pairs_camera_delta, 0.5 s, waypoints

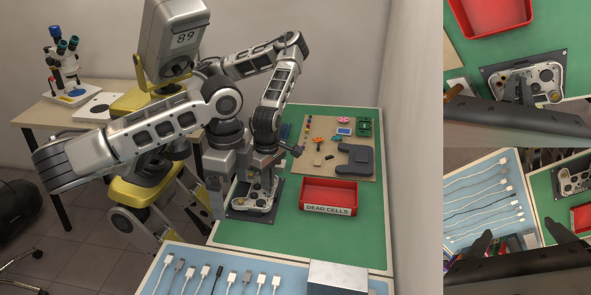R 18 90 760, 9 83 54, 39 -53 75, 110. L 131 103 1096, 9 83 55, -68 45 -58, 9. Base. Camera 738, -9 -83 -54

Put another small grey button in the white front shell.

R: position x=+0 y=+0 z=+0 | L: position x=+0 y=+2 z=+1 rotation rx=-0.1 ry=+0.0 rz=+0.0 grip=-3 | base forward=+0 left=+0 turn_left=+0.0
